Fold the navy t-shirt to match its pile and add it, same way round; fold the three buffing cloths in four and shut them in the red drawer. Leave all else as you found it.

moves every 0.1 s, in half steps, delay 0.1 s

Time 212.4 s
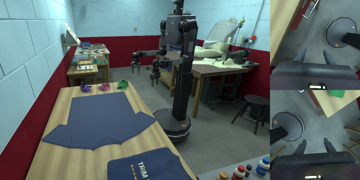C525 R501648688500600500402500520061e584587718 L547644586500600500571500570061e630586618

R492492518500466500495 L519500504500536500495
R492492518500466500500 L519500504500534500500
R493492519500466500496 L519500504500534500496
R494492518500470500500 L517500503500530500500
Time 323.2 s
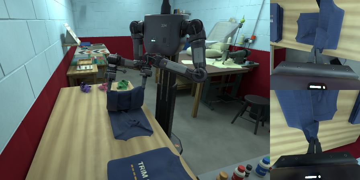C525 R454610480483593468530474408003e506588569 L513610497483593468470526592004e602580478

Le511516539
Le508514538
R502500499 L502500499e506512532
R502502495501500502500 L503504497502500499500e507506519
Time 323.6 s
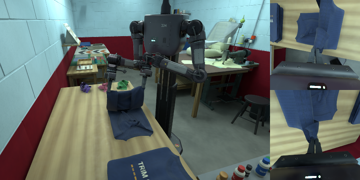C525 R454610480483593468530474408003e506588569 L513610497483593468470526592004e604583486

R504508490 L504510490504500499500e511502513
R508514482503500503500 L507516480506500498500e517502517
R511522474504502505500 L509524473507500497500e521506526
R515528466505502507500 L511530468510500498500
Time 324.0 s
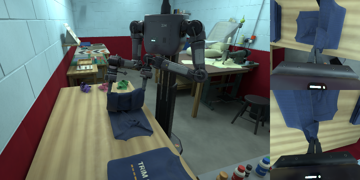C525 R455613477481594470530477408003e502588570 L514613494485595471470523593004e607584490

R513534463505502507500 L511532463510500498500
R513534463505500507500 L510534461509500496500
R515536462507500506500 L510538461511500496500
R513536463507502506500 L511538463511500496500
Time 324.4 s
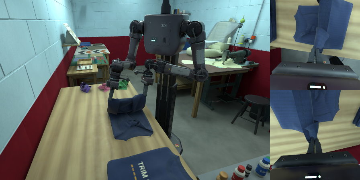C525 R458621469476594475530483406003e489586569 L516621485487597479471516594004e611586499

R513536463505502507500 L513538463511500496500
R514538464505502507500 L511538463512502497500
R512538465507502506500 L512538465512502497500
R512538465505500507500 L510538466510500498500
